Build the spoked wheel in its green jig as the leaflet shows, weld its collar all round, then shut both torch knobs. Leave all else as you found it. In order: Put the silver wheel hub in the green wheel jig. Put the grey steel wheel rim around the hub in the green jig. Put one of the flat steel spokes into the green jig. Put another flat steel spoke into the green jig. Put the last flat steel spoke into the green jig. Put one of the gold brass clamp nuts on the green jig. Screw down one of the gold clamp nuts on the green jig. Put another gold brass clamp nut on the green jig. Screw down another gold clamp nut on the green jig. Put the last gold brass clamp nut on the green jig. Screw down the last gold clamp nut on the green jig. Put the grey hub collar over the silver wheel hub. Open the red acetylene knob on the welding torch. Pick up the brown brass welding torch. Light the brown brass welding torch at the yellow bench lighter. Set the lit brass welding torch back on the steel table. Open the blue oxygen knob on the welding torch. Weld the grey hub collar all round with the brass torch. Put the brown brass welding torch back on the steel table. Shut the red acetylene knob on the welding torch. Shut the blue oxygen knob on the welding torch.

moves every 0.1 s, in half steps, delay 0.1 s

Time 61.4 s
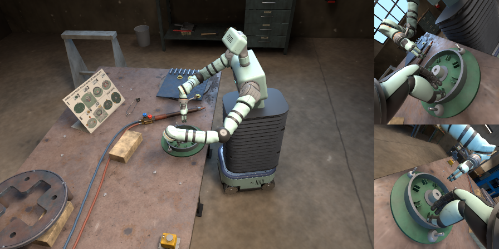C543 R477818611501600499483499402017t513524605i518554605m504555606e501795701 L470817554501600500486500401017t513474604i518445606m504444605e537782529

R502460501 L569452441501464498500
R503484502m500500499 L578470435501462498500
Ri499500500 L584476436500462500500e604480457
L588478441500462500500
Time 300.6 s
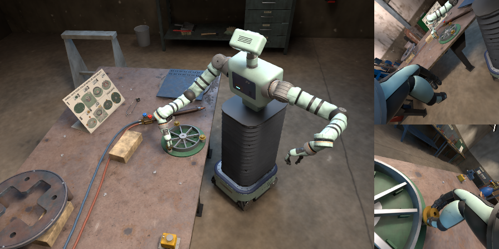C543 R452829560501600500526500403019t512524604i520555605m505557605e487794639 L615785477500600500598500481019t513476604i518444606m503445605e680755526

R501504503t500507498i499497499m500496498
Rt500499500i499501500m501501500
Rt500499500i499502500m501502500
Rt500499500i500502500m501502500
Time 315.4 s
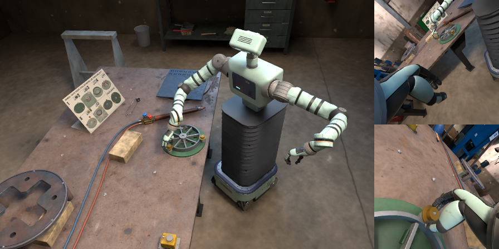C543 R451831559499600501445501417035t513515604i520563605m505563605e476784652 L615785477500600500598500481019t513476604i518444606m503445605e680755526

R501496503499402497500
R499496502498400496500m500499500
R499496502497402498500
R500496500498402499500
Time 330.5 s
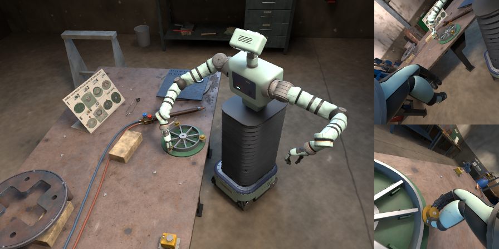C543 R452831560499600501496501400019t513523604i520555605m505556604e470772652 L615785478500600500598500481019t513476604i518444606m503445605e680755526

R499498502498596499500
R499498502498596499500
R498498503500596500500
R498498503502596501500
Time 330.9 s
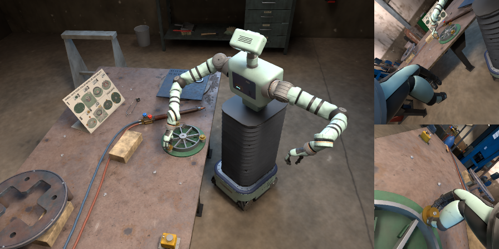C543 R452831559501600500431501428019t513524604i520555605m505556605e472775649 L615785477500600500598500481019t513476604i518444606m503445605e680755526

R498498503502596501500e526522438
R497498505502598501500
R496498507502590501500t507529488m499485494
R497498508502556501500
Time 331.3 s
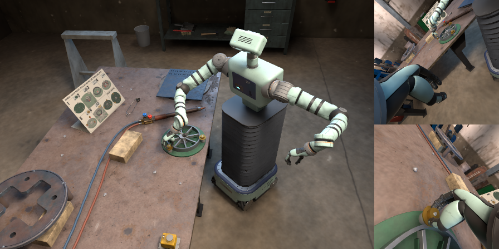C543 R452831559501600499400501492019t507524603i520554604m506557605e479780635 L615785477500600500598500481019t513476604i518444606m503445605e681755526

Rt511528488i498491496m499484493
Rt512527489i498491497
Rt513527489i498492497m499485493
R499498509502508501500i498491497
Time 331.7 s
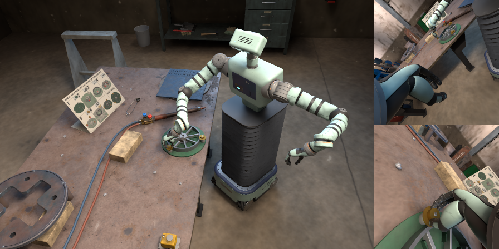C543 R451831559500600499400500508019t507524603i521553604m506557605e480781633 L615785477500600500598500481019t513476604i518444606m503445605e681755526

R499498509500538500500t512527489
R499498509500568500500
R498498506501580498500t512528488i496488496m500487495e542492424
R499498502501576498500t512528488m500491497
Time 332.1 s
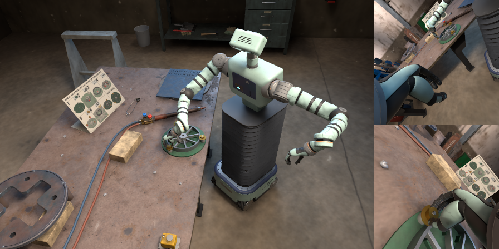C543 R451831560500600499409500541018t509524604i521555605m504553603e486781622 L615785478500600500598500481019t513476604i518444606m503445605e680755526

R500498500500548500500
R500498500500518500500t516528489
hold
Rt517525489m500494497
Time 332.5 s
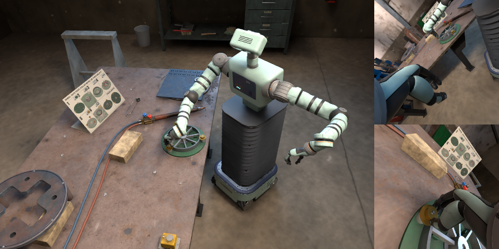C543 R452831560500600500424500566015t507526603i519555605m504551603e490780617 L615785478500600500598500481019t513476604i518444606m503445605e680755526

hold
Rt517523490m500495498
Rt518523490i499488496m500496498
hold
Rt515520493i499489497
Rt507508498i499495499m500498499
R495496497t500499500i499500500m500501500
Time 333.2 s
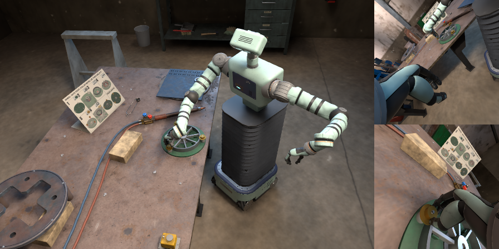C543 R452831560500600500424500565015t507526603i520556605m504551603e490780616 L615785478500600500598500481019t513476604i518444606m503445605e680755526

Rt500499500i499501500
Rt501499500i500502500m500502500
R500482500t503499500i500503500m500502500
R502460501t503497500i500505500m500504500
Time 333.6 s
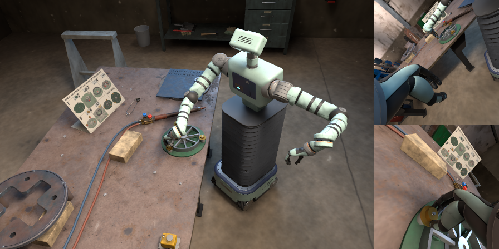C543 R451831560500600500425500566021t504522603i519558605m504554603e489779616 L615785477500600500598500481019t513476604i518444606m503445605e680755526

R502442501t506490500i500509500m501511501
R503432502t505491501i501507500e521514487
R502430504t505494501i501503500e542528478
R502438504t503498501e547522469
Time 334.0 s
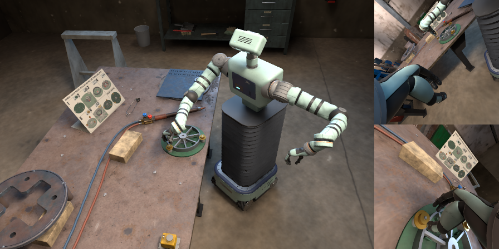C543 R451818559500600499425501566038t510514604i519566605m505564604e493782615 L615785477500600500598500481019t513476604i518444606m503445605e680755526

R502460504e536512476
hold
Rm500500501
hold
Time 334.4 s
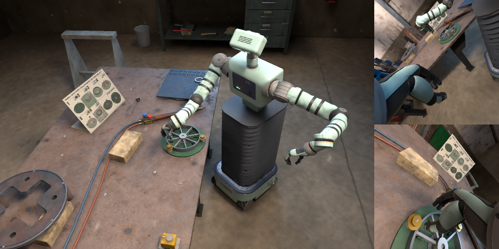C543 R451811559500600500425501566040t512513605i520565605m505566605e497784612 L615785477500600500598500481019t513476604i518444606m503445605e680755526

hold
R502496504i500501500
R497492508502498501500
R491488513505494503500e501504503
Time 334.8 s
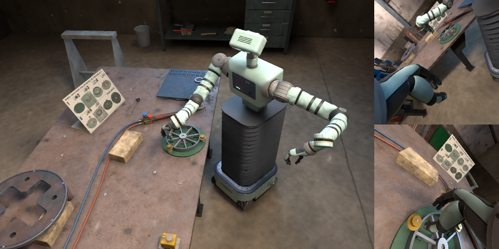C543 R451811560500600500424500566040t512513605i520565605m505566606e497784612 L615785477500600500598500481019t513476604i518444606m503445605e680755526

R485484521508488506500e503510507
R481480528510486507500e502514511
R475474536513486509500e501516513
R471468550518484510500e502520516
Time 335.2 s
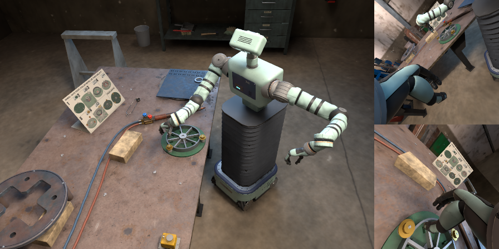C543 R447807565496600506419493558040t512513605i520566605m505566606e498787614 L615785477500600500598500481019t513476604i518444606m503445605e680755526

R468464565524486511500e504522519
R467460581529488510500e504524522
R466458603536492508500e505530528
R471462635543500505500e509538537
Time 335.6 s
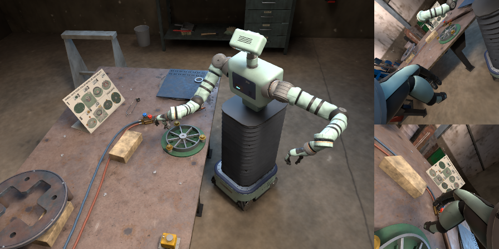C543 R439798584487595528414475545040t512513605i520566605m505565606e499794620 L615785477500600500598500481019t513476604i518444606m503445605e680755526

R480482682549512495500e515552556
R496524744552528477500e525570587
R521574785544542464500e538582618
R548602792528550463500e554578638
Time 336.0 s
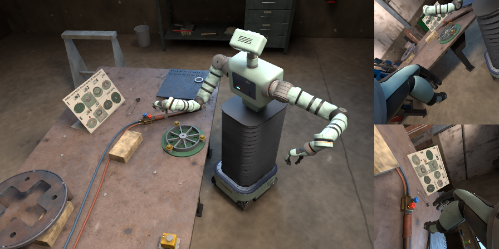C543 R438800627503583556417470548040t512513605i520566605m505565606e505809639 L615785477500600500598500481019t513476604i518444606m503445605e680755526

R576602786520552467500e567564650
R599578778515550474500e578544655
R617548766514548483500e588524654
R626524745512544493500e598504651
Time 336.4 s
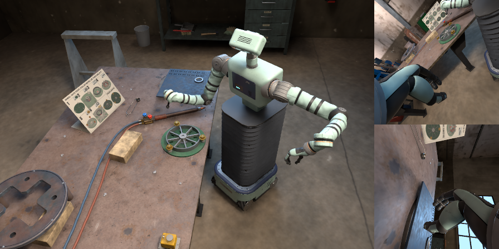C543 R458820689542570558435480573040t512513605i520566605m505565606e523819673 L615785477500600500598500481019t513476604i518444606m503445605e680755526

R620512715504534505500e604484643
R606510681492526519500e608466629
R591510647480520533500e607450614
R578502616475518541500e604438600
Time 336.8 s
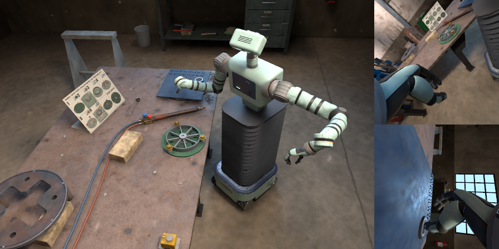C543 R485824737547578542458478588040t512513605i520566605m505565606e547812702 L615785478500600500598500481019t513476604i518444606m503445605e680755526

R565490590472516544500e598430584
R554478566474516542500e588426570
R546470546474516538500e577424557
R537466530476516535500e569426544
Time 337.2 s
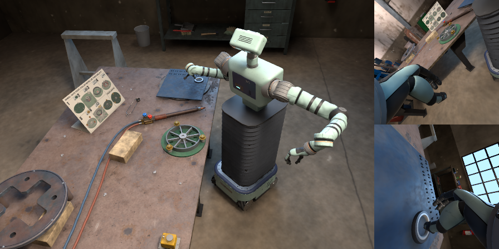C543 R497822751525594523474484595040t512513605i520566605m505565606e567796718 L615785478500600500598500481019t513476604i518444606m503445605e680755526

R531464519478516529500e557430534
R525466510481514524500e546438524
R518472505484512520500e536448518
R513478502488510514500e525460512
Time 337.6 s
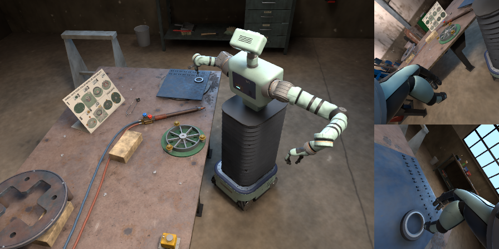C543 R503815753506600506487495599040t512513605i520566605m505565606e578782724 L615785478500600500598500481019t513476604i518444606m503445605e680755526

R509482501492508509500e517474507
Re509486504
hold
R500498500
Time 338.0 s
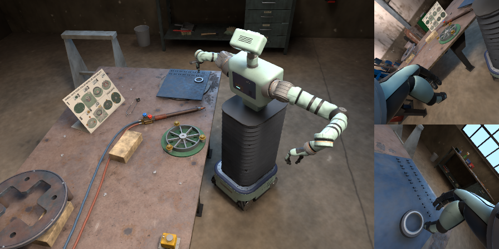C543 R504812753500600501492499600040t512513605i520566605m505565606e580779725 L615785478500600500598500481019t513476604i518444606m503445605e680755526

hold
hold
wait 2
R497500498
hold
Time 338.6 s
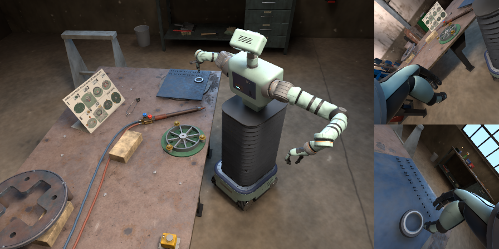C543 R504812753500600500492500600040t512513605i520566605m505565606e580779725 L615785478500600500598500481019t513476604i518444606m503445605e680755526

R498500499
hold
hold
R499514502t500499500m500501500e498528484
